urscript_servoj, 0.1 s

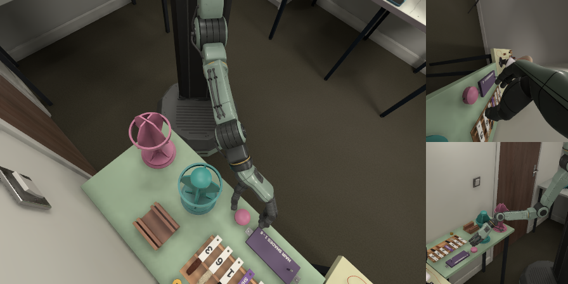R joints -9 17 74 26 -39 -83, 753 149 99, 63 -20 -75, 39 91 9, 71, tips 20 11 149, 27 101 150, 5 101 150, -16 102 145. Torso joints 727. Base. Camera 832 -22 824, -39 8 -92, 2 100 8
servoj([-0.1508, 0.3012, 1.2891, 0.4602, -0.6761, -1.4503])
rq_move(97)
set_thumb([0.020, 0.011, 0.149])
set_index([0.027, 0.101, 0.150])
set_middle([0.005, 0.101, 0.150])
set_ring([-0.016, 0.102, 0.145])
set_torso([0.727])
set_base([0.000, 0.000, 0.0000])

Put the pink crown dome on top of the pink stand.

servoj([-0.1381, 0.3273, 1.1680, 0.5605, -0.6026, -1.5905])
set_ring([-0.016, 0.103, 0.145])
set_base([0.000, 0.000, 0.0001])
